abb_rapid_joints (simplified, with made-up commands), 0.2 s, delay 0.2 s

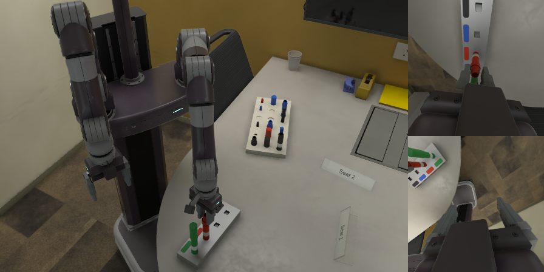R joints 15 4 27 118 0 30 -15, 342 -264 318, 0 0 -100, 0 -100 0, 94. L joints -27 50 28 69 0 33 132, 470 -20 147, 0 0 -100, 97 26 0, 28. Torso joints 809. Base. Camera 1148 -443 1184, -64 40 -65, 54 84 -1
T_ROB_R: MoveAbsJ [14.8,4.1,27.3,118.4,-0.1,30.2,-14.7], v10, fine, tool0;
T_ROB_R: g_MoveTo 94.0;
T_ROB_L: MoveAbsJ [-27.0,50.4,28.1,69.1,0.1,32.6,132.0], v10, fine, tool0;
T_ROB_L: g_MoveTo 27.5;
Set_torso [809.5];
Set_base [0.0,0.0,0.0];

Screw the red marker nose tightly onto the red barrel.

T_ROB_L: MoveAbsJ [-27.1,50.2,28.4,69.3,0.1,31.9,167.2], v10, fine, tool0;
Set_base [0.0,0.1,0.0];
